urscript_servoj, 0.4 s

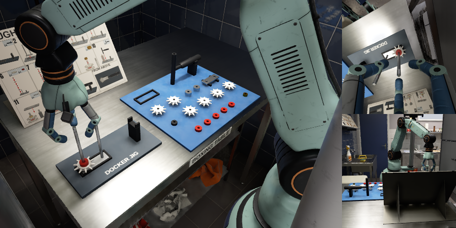R joints -27 18 96 -4 60 -2, 435 219 162, 0 0 -100, 85 52 0, 47, tips 0 -33 146, 27 16 146, -27 15 146. Torso joints 283. Base. Camera -14 423 598, 47 -60 -65, -76 -64 4
servoj([-0.4735, 0.3103, 1.6727, -0.0737, 1.0418, -0.0430])
rq_move(170)
set_thumb([0.000, -0.033, 0.146])
set_index([0.027, 0.016, 0.146])
set_middle([-0.027, 0.015, 0.146])
set_torso([0.283])
set_base([0.000, 0.000, 0.0000])

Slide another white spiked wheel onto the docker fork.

servoj([-0.3300, 0.1506, 1.7517, -0.0517, 1.1184, -0.1992])
rq_move(155)
set_thumb([0.000, -0.035, 0.147])
set_index([0.031, 0.018, 0.147])
set_middle([-0.031, 0.018, 0.147])
set_base([0.000, 0.000, -0.0001])
